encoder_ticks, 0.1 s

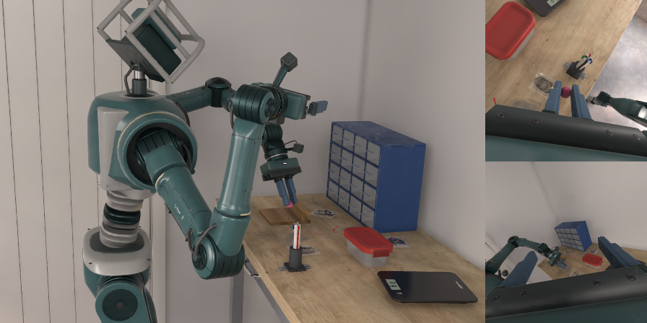R joints 25 56 52 117 -62 88 2, 319 -362 1401, 67 74 -7, 73 -67 -15, 110. L joints 102 31 -111 108 -88 43 7, 455 1 1050, 18 -48 -86, -94 -35 0, 18. Torso joints 484. Base. Camera -115 -1514 1576, 26 93 -25, 96 -26 3
2329,2689,2635,3382,1339,3052,2072,110,3213,2403,790,3279,1051,2533,2123,18,484,0,0,2048

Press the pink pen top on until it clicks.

2329,2689,2635,3383,1339,3052,2072,110,3183,2318,824,3222,1087,2542,2051,0,484,0,0,2048
